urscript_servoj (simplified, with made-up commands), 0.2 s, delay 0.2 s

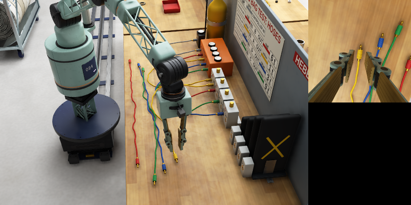R joints 24 57 59 -3 58 25, 982 -449 883, 9 -9 -99, -74 -67 0, 28. Torso joints 34. Base. Camera 1418 -1261 1895, -41 64 -65, 86 51 -4
servoj([0.4245, 0.9916, 1.0219, -0.0590, 1.0109, 0.4364])
rq_move(214)
set_torso([0.034])
set_base([0.000, 0.000, 0.0000])

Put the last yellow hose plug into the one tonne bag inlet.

servoj([0.4216, 0.9884, 1.0308, -0.0731, 0.9955, 0.4619])
set_base([0.000, 0.000, 0.0002])
